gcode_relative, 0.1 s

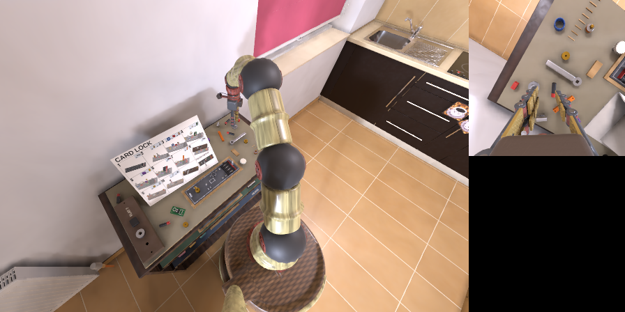R 697 -210 116, -1 0 -100, -74 68 1, 38. Base. Camera 41 154 901, 47 -26 -84, -49 -87 0

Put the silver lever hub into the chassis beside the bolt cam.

G91 G1 X8.4 Y-7.3 Z-0.3 A-0.1 B-0.1 C0.3 S38.0
